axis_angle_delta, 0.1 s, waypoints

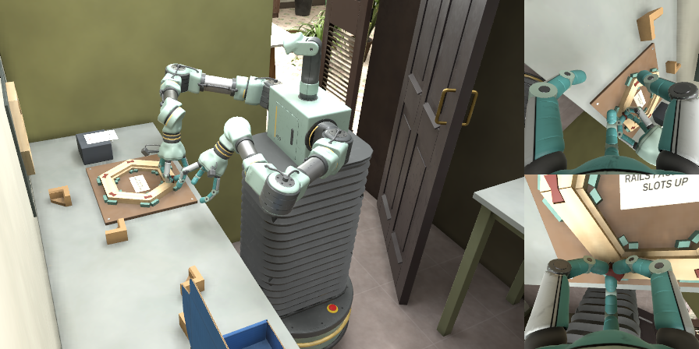R 502 -83 39, 10 14 -98, -57 -80 -17, 9, tips 0 -13 132, 10 5 133, -12 6 132. L 487 97 120, 57 -15 -81, 82 5 57, 83, tips 0 49 146, 43 -25 146, -43 -25 147. Base. Camera 900 1310 1013, -40 -74 -55, -89 45 5

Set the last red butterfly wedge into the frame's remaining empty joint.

right position: 0.0 0.0 -0.3; rotation: -0.83 0.34 0.45 0.7; gripper: 0.0; thumb: 0.0 0.2 -0.1; index: -0.9 -0.4 -0.6; middle: 0.9 -0.1 -0.5
left position: 0.0 0.0 0.0; rotation: 0.75 0.65 0.11 0.7; gripper: 8.3; thumb: 0.0 0.0 0.0; index: 0.0 0.0 0.0; middle: -0.1 0.0 0.0
base: 0.0 0.0 0.0
